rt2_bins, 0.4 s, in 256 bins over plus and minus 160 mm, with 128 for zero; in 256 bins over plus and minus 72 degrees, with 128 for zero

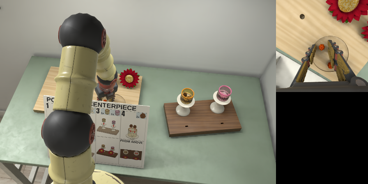R 576 28 46, 21 14 -97, 55 -84 0, 38. Base. Camera -149 -169 1135, 59 3 -81, 8 -100 2

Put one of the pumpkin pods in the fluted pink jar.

0 128 128 128 128 128 128 230 128 128 128
